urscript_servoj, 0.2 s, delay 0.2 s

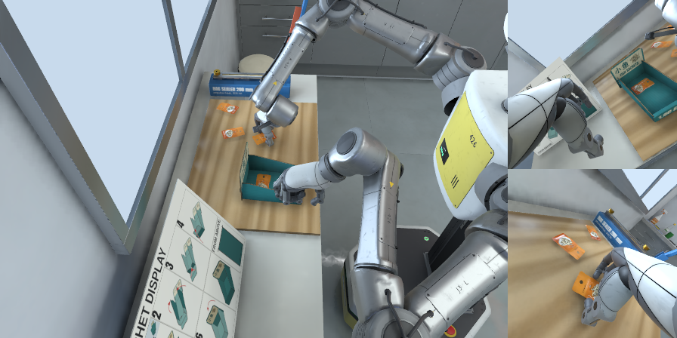R joints 104 46 -119 92 -102 75 -50, 639 -248 16, 0 -2 -100, 45 -89 2, 28, tips 15 19 122, 17 79 123, 6 47 80, -11 43 71. L joints 68 59 -48 143 61 -102 86, 528 142 195, 0 0 -100, -100 7 0, 40, tips 13 -12 129, 16 -89 130, 7 -47 80, -11 -43 72. Torso joints 586. Base. Camera 573 674 932, 7 -64 -76, -100 -8 -3
servoj([1.8182, 0.8114, -2.0843, 1.6018, -1.7725, 1.3103, -0.8677]) # right
rq_move(187) # right
set_thumb([0.015, 0.019, 0.122]) # right
set_index([0.017, 0.079, 0.123]) # right
set_middle([0.006, 0.047, 0.080]) # right
set_ring([-0.011, 0.043, 0.071]) # right
servoj([1.1938, 1.0215, -0.8434, 2.5008, 1.0691, -1.7812, 1.5018]) # left
rq_move(157) # left
set_thumb([0.013, -0.012, 0.129]) # left
set_index([0.016, -0.089, 0.130]) # left
set_middle([0.007, -0.047, 0.080]) # left
set_ring([-0.011, -0.043, 0.072]) # left
set_torso([0.586])
set_base([0.000, 0.000, 0.0000])

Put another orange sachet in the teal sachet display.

servoj([1.8136, 0.8074, -2.0872, 1.5977, -1.7773, 1.3098, -0.8653]) # right
rq_move(226) # right
set_thumb([0.016, 0.030, 0.122]) # right
set_index([0.019, 0.067, 0.124]) # right
servoj([1.1938, 1.0212, -0.8435, 2.4985, 1.0694, -1.7802, 1.5001]) # left
set_ring([-0.011, -0.043, 0.071]) # left
set_base([0.000, 0.000, -0.0002])
